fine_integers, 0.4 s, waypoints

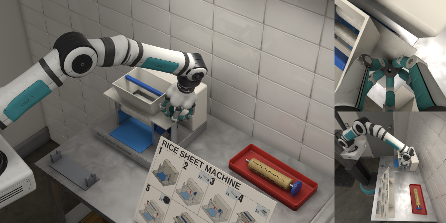R 720 -44 188, -6 34 -94, -22 -92 -32, 28, tips 0 -20 146, 19 -6 146, 15 21 146, -12 16 146, -20 -6 146. Base. Camera -195 -1190 1438, 47 60 -65, 78 -63 -3
72046,-4450,18843,-27889,2898,1338,2788,0,-2031,14571,1905,-624,14626,1519,2088,14644,-1170,1585,14599,-2010,-629,14590,0,0,0

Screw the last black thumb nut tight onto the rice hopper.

72033,-4230,18759,-27353,7709,2046,1009,0,-872,13941,7,38,13441,177,359,13540,-119,20,13504,-191,-168,13570,-2,-2,-3
